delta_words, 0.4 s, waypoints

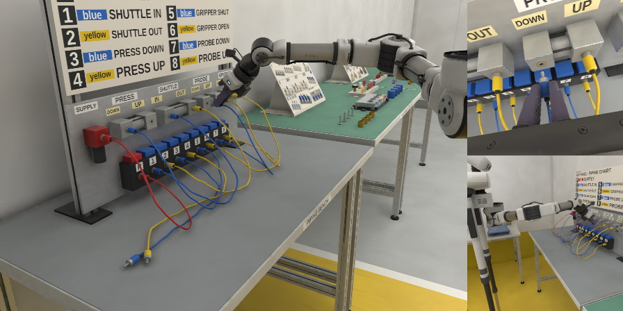R -53 263 1267, -59 71 37, 53 0 85, 14. Base. Camera 488, -1 33 94, 100 3 0

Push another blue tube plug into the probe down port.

R left 5 away 3 tipaway 0 close 14
